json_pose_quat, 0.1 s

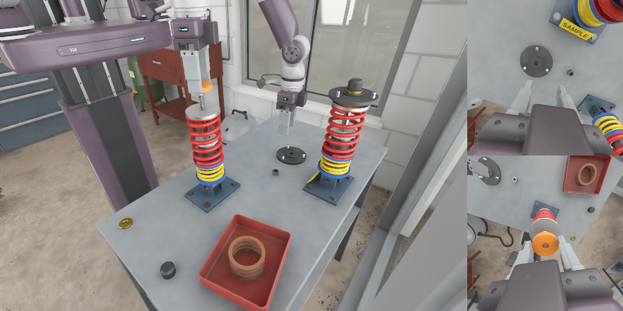R 444 39 326, -1 0 -100, 51 -86 0, 51. L 519 305 130, -1 -1 -100, 22 -97 1, 50. Base. Camera 838 -279 479, -57 59 -57, 74 67 -4
{"right": {"position": [0.444, 0.039, 0.326], "rotation": [0.001, 0.964, 0.266, -0.004], "gripper": 0.051}, "left": {"position": [0.519, 0.305, 0.130], "rotation": [0.005, 0.994, 0.112, -0.004], "gripper": 0.050}, "base": [0.000, 0.000, 0.000]}

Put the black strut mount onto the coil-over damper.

{"right": {"rotation": [0.001, 0.964, 0.265, -0.005], "gripper": 0.041}, "left": {"position": [0.526, 0.331, 0.085], "rotation": [0.001, 0.991, 0.134, -0.001]}}
